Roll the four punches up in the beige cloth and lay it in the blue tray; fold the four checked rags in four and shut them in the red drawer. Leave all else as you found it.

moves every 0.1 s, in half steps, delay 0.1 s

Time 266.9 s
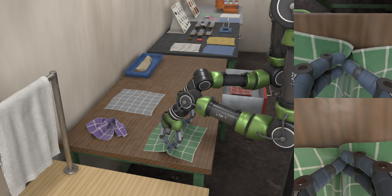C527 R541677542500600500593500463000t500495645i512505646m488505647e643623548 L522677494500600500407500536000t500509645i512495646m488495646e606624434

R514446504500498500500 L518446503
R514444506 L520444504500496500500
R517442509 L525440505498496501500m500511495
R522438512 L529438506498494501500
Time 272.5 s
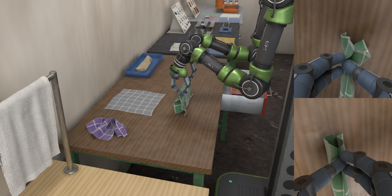C527 R555658627519598494591480465000t500495645i512505646m488505647e645624619 L540658577520598494406521528000t500508645i512495646m488495646e610623520

R453550516494500481500 L452550513495500483500
R455548516494500481500 L453550512495500483500
R455546516494500481500 L453546512494500481500
R454544514494500481500 L453544512494500481500
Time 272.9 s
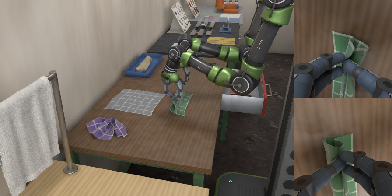C527 R548666629530595491589469466000t500495645i512505646m488505647e633622620 L533666579530595491409531528000t500508645i512495646m488495646e601621526

R455542516494500481500 L454540514494500481500
R454540514494500479500 L454540514494500479500
R454538514494500479500 L454538514494500479500
R456536513494500479500 L455536511494500479500
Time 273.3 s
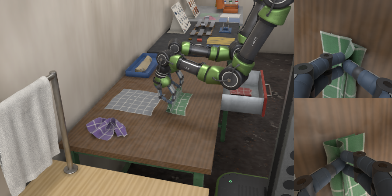C527 R541672631540591488585458467000t500495645i512505646m488505647e621619622 L526672581540591488413542527000t500508645i512494646m488495646e591618532

R457534515494500479500 L455534511494500479500
R458530515496500478500 L457530511494500479500
R464526513497500482500 L463526509494500481500
R473520508496500487500 L473520506495500485500
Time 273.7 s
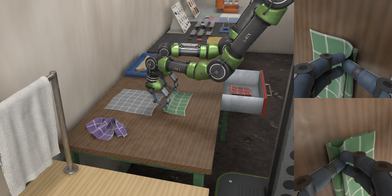C527 R534677633550585485579447469000t500495645i512505646m488505647e607614624 L519677583550585485419553525000t500508645i512494646m488495646e579611539

R485512505497500490500 L484512503
hold
hold
hold
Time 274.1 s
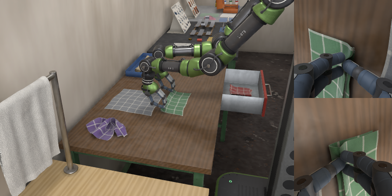C527 R531679634555582483576442470000t500495645i512505646m488505647e599609626 L516679584555582483422557524000t500508645i512494646m488495646e571605543

hold
hold
Rm500488494 Lt500486493
Rt500508495i500495497m500494496 Lt500492496i500506497m500505497
Rt500495499i500506500m500505499 Lt500503499i500495499m500494499
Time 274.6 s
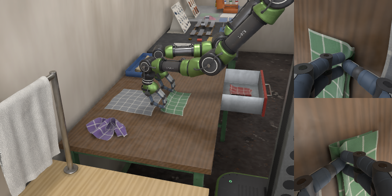C527 R531679634555582483576442470000t500495645i512505646m488505647e599608626 L516679584555582484422557524000t500508645i512494646m488495646e571605543

Rt500486500i500513501m500513500 Lt500511500i500487500m500487500
Rt500485501i500514501m500514501 Lt500513501i500486501m500486501
Rt500488501m500512501 Li500489501m500489501
Rt500495500i500505500m500505500 Lt500504501m500495501
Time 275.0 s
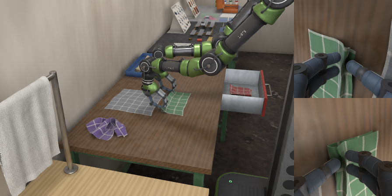C527 R531679634555582483576443469013t500484645i512514646m488514646e599608626 L516679584555582483422557524013t500516645i512485646m488485646e571605543

Rt500499500 Li500499500m500499500
L502498499
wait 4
R494492502501500504500t500496500i500504500m500505500 L496492501501500504500
R489484505502500508500t500493500i500507500m500507500 L489486503502500508500
R480474508504500513500 L480476504504500513500
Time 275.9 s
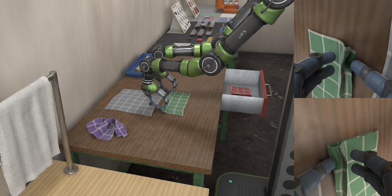C527 R531679634555582483576443469023t500479645i512520647m488520646e599608626 L516679584555582483422557524022t500520646i512481647m488481647e571605543

R476466509506500519500 L475468506505500517500
R480462508508502520500 L478462503506498521500
R487462506509508522500 L483458499505496524500
R499464502513516521500 L493458490505492524500
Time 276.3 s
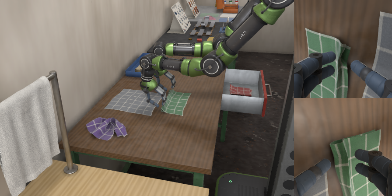C527 R527675636547587486581451467036t500473645i512526647m488526647e602610625 L512675585547587486416549525022t500520646i512481647m488481647e574608541

R506464498515526521500 L500456479503490524500
R515464495518534520500 L502456466503488524500
R520464492518538520500 L505454455503486524500
R526466490518538520500 L507456446503486524500
